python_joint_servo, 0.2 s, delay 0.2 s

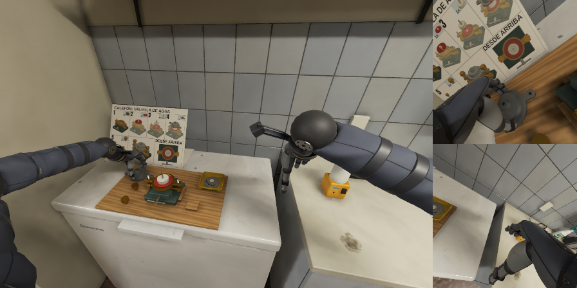R joints 91 17 -75 98 -123 97 -106, 560 5 222, 0 0 -100, 100 0 0, 96, tips 15 -12 123, 21 106 124, 4 106 125, -13 107 122, -28 104 102. L joints 98 79 -116 73 91 -35 10, 549 615 37, 1 0 -100, -97 -24 -1, 67, tips 15 -5 124, 24 -88 126, 6 -87 126, -10 -40 66, -22 -39 60. Torso joints 671. Base. Camera 132 37 555, 78 35 -52, 40 -92 0
right.servo_j([1.594, 0.295, -1.304, 1.704, -2.154, 1.695, -1.852])
right.gripper.move(0.096)
right.move_thumb(0.015, -0.012, 0.123)
right.move_index(0.021, 0.106, 0.124)
right.move_middle(0.004, 0.106, 0.125)
right.move_ring(-0.013, 0.107, 0.122)
right.move_little(-0.028, 0.104, 0.102)
left.servo_j([1.703, 1.375, -2.033, 1.267, 1.589, -0.617, 0.177])
left.gripper.move(0.067)
left.move_thumb(0.015, -0.005, 0.124)
left.move_index(0.024, -0.088, 0.126)
left.move_middle(0.006, -0.087, 0.126)
left.move_ring(-0.010, -0.040, 0.066)
left.move_little(-0.022, -0.039, 0.060)
torso.move(0.671)
base.move(0.000, 0.000, 0.000)

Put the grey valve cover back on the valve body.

left.servo_j([1.694, 1.373, -2.034, 1.265, 1.590, -0.607, 0.179])
left.gripper.move(0.056)
left.move_thumb(0.015, -0.009, 0.124)
left.move_index(0.024, -0.082, 0.126)
left.move_middle(0.006, -0.079, 0.126)
left.move_ring(-0.010, -0.040, 0.065)
left.move_little(-0.021, -0.039, 0.059)
